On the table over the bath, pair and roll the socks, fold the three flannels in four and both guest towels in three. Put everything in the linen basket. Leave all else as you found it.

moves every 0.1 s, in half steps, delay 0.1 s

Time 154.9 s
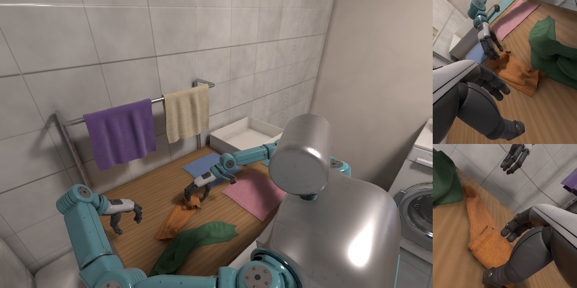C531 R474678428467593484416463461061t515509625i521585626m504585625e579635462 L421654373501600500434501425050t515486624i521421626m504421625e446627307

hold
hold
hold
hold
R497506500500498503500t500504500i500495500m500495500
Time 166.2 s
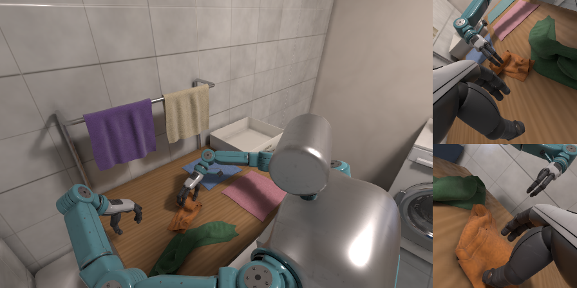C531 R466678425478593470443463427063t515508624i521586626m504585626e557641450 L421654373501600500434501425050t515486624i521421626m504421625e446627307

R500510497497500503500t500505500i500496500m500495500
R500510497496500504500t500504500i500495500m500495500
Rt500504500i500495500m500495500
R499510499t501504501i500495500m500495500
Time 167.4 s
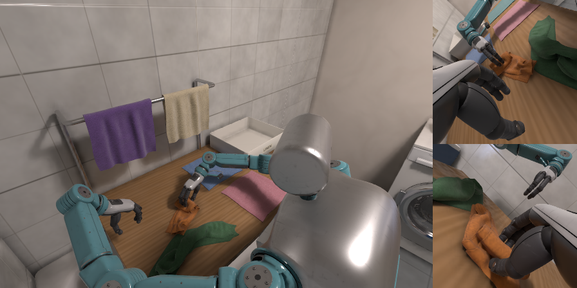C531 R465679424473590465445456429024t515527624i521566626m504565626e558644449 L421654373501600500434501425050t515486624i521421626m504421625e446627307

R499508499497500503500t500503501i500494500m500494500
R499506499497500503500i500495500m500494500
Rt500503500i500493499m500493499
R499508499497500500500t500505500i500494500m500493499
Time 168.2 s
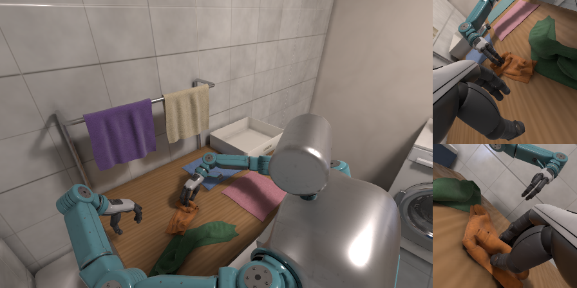C531 R465680423471588463446453430008t515532625i522556627m504555627e558646448 L421654373501600500434501425050t515486624i521421626m504421625e446627307

Rt501509498i499493498m500495498
Rt501513497i499492497m500493497
Rt501514497i498492497
hold
Ri499491497
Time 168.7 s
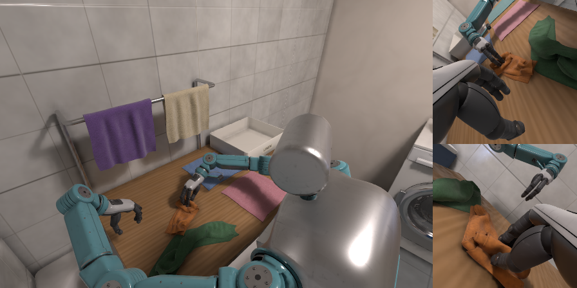C531 R465680423471588463446453430006t514533625i521553626m503554627e558646448 L421654373501600500434501425050t515486624i521421626m504421625e446627307

R500506500
R501500504504498496500m501493497
R504492507510496491500
R507486510516496488500
R511480512519494485500
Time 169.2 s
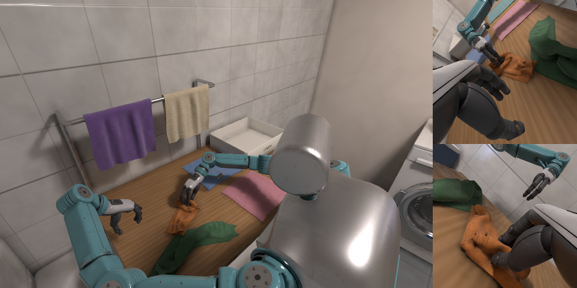C531 R465678424476591467445459427005t514533625i522553626m503554626e557642449 L421654373501600500434501425050t515486624i521421626m504421625e446627307

R512482513524492484500i499491497
R511484512525492483500
R511488512525494483500t501513496
R509490510525494483500
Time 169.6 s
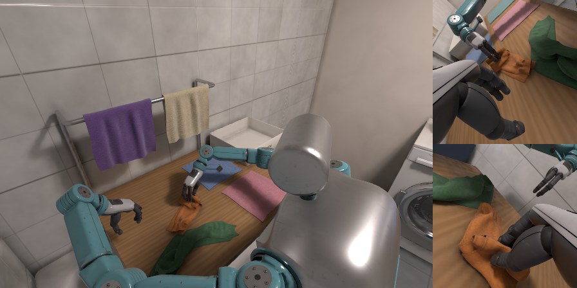C531 R468675427488598482445478419005t514532626i522551626m504553626e554634450 L421654373501600500434501425050t515486624i521421626m504421625e446627307

R508492506525492483500
R507492505524492484500e478460490
R503494500525494486500
R499494496526494484500
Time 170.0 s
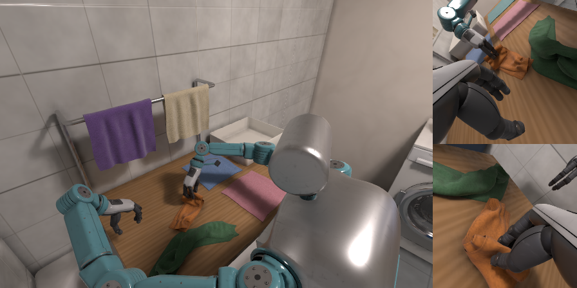C531 R470673430500600500449500414005t514532625i522551626m504552626e550626448 L421654373501600500434501425050t515486624i521421626m504421625e446627307

R496496490528492486500
R495496486526492487500
R495496480526492487500
R496496477528492486500
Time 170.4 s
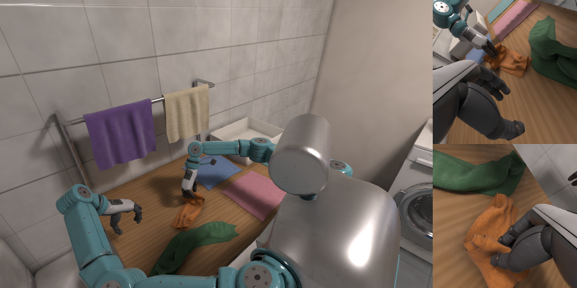C531 R470673428510598520454522414004t514532625i522551626m504552626e543620442 L421654373501600500434501425050t515486624i521421626m504421625e446627307

R494498476528494486500
R492500473525494486500
R492502467525490489500
R492506464525488489500
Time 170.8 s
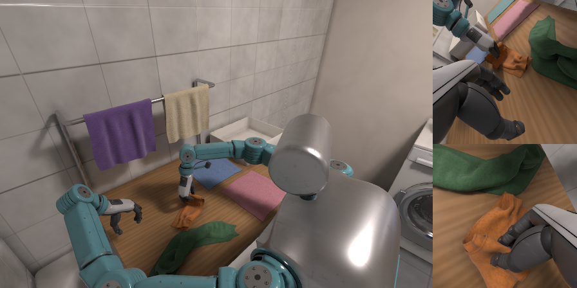C531 R469672423518590539462543418004t515532625i522551626m504552626e536617432 L421654373501600500434501425050t515486624i521421626m504421625e446627307

R492508461522490491500t501514496
R491510460517492492500
R493512466510494496500
R493514471501496499500
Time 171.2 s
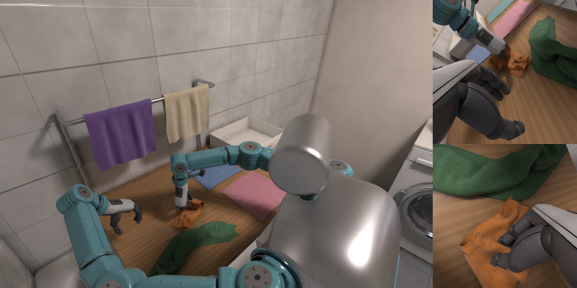C531 R467674416520582553471557423004t515532625i522551626m504552626e530617422 L421654373501600500434501425050t515486624i521421626m504421625e446627307

R495512483499498501500
R496508487499498501500
hold
hold
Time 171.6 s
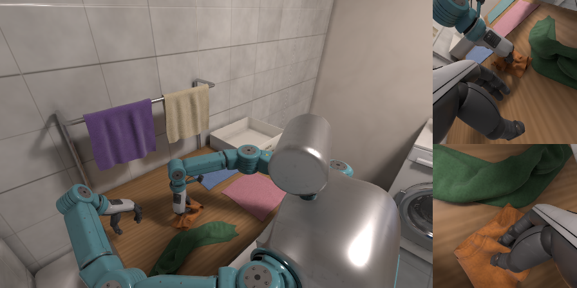C531 R466676412519583553472556422004t515532625i522551626m504552626e529618420 L421654373501600500434501425050t515486624i521421626m504421625e446627307

hold
hold
R500500497493500504500i499494498
R499498496486500505500t501506498i499502500m500503500
R497498497483500505500t501496499i500514501m500514500e510498518
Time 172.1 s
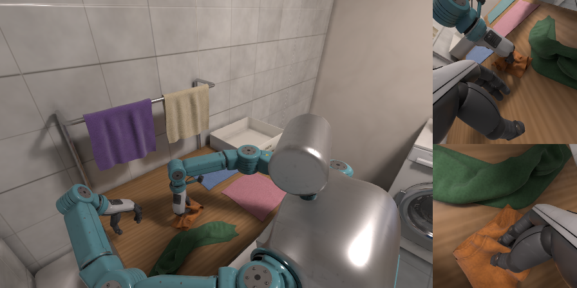C531 R466676411518585550471553420004t515532625i522551626m504552626e530618423 L421654373501600500434501425050t515486624i521421626m504421625e446627307

R497500497484502506500t500490499i500520500m501518500
R499500496486502505500t500489499i500518499m501516499
R499500496484500506500i500511499m500508500
R499498496484500506500t500497500i500504499m500503500
